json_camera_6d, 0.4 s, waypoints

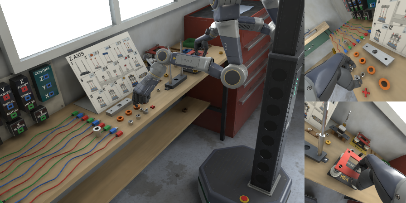R 280 -270 1574, 4 86 50, -76 -30 58, 11, tips 16 27 124, 16 62 125, 7 45 63, -10 43 56, -22 42 51. L -48 5 1254, -2 78 63, 78 -37 49, 27, tips 15 -18 124, 15 -76 125, 6 -44 74, -10 -40 66, -22 -39 59. Base. Camera 698, -8 -85 -51
{"right": {"position": [0.280, -0.270, 1.574], "rotation": [-0.649, 0.406, -0.644, -0.760, -0.300, 0.576], "gripper": 0.011, "thumb": [0.016, 0.027, 0.124], "index": [0.016, 0.062, 0.125], "middle": [0.007, 0.045, 0.063], "ring": [-0.010, 0.043, 0.056], "little": [-0.022, 0.042, 0.051]}, "left": {"position": [-0.048, 0.005, 1.254], "rotation": [-0.619, -0.506, 0.601, 0.785, -0.375, 0.493], "gripper": 0.027, "thumb": [0.015, -0.018, 0.124], "index": [0.015, -0.076, 0.125], "middle": [0.006, -0.044, 0.074], "ring": [-0.010, -0.040, 0.066], "little": [-0.022, -0.039, 0.059]}, "base": [0.000, 0.000, 0.000]}

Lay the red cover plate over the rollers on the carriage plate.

{"right": {"position": [0.278, -0.269, 1.576], "rotation": [-0.649, 0.404, -0.644, -0.760, -0.302, 0.576], "gripper": 0.000, "thumb": [0.019, 0.061, 0.110], "index": [0.021, 0.029, 0.109], "middle": [0.007, 0.045, 0.062], "ring": [-0.010, 0.041, 0.057], "little": [-0.021, 0.041, 0.051]}, "left": {"position": [-0.048, 0.005, 1.254], "rotation": [-0.614, -0.509, 0.603, 0.789, -0.370, 0.491], "gripper": 0.027, "thumb": [0.015, -0.018, 0.124], "index": [0.015, -0.075, 0.125], "middle": [0.006, -0.044, 0.073], "ring": [-0.010, -0.040, 0.066], "little": [-0.021, -0.039, 0.059]}, "base": [0.000, 0.000, -0.001]}
